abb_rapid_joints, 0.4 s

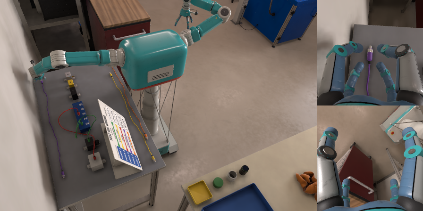R joints 69 108 -42 129 121 -98 -45, 283 -392 318, 0 0 -100, 0 100 0, 126, tips 0 -73 123, 72 0 123, 0 72 123, -72 0 123. L joints 38 107 -93 73 17 28 -137, 349 765 91, 67 4 -75, 57 -67 47, 38, tips 0 25 123, 26 0 123, 0 -26 123, -26 0 123. Torso joints 489. Base. Camera -1167 572 1419, 54 -30 -78, -42 -91 6
T_ROB_R: MoveAbsJ [69.3,108.3,-42.1,129.0,120.7,-98.2,-45.4], vmax, fine, tool0;
T_ROB_R: g_MoveTo 126.1;
T_ROB_R: Set_thumb [0.0,-72.6,123.2];
T_ROB_R: Set_index [72.4,0.0,123.3];
T_ROB_R: Set_middle [0.0,72.4,123.3];
T_ROB_R: Set_ring [-72.4,0.0,123.3];
T_ROB_L: MoveAbsJ [38.3,106.9,-93.0,73.0,17.1,28.4,-137.3], vmax, fine, tool0;
T_ROB_L: g_MoveTo 37.8;
T_ROB_L: Set_thumb [0.0,25.4,122.7];
T_ROB_L: Set_index [25.5,0.0,123.3];
T_ROB_L: Set_middle [0.0,-25.8,122.6];
T_ROB_L: Set_ring [-26.0,0.0,122.9];
Set_torso [489.1];
Set_base [0.0,0.0,0.0];

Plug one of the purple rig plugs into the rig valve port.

T_ROB_R: MoveAbsJ [69.2,108.5,-42.1,129.0,120.7,-98.1,-45.5], vmax, fine, tool0;
T_ROB_R: Set_index [72.3,0.0,123.3];
T_ROB_L: MoveAbsJ [34.0,98.1,-91.8,64.3,23.3,30.5,-143.9], vmax, fine, tool0;
T_ROB_L: g_MoveTo 37.7;
T_ROB_L: Set_thumb [0.0,25.0,122.8];
T_ROB_L: Set_index [25.6,0.0,123.3];
T_ROB_L: Set_middle [0.0,-25.7,122.7];
T_ROB_L: Set_ring [-26.3,0.0,122.9];
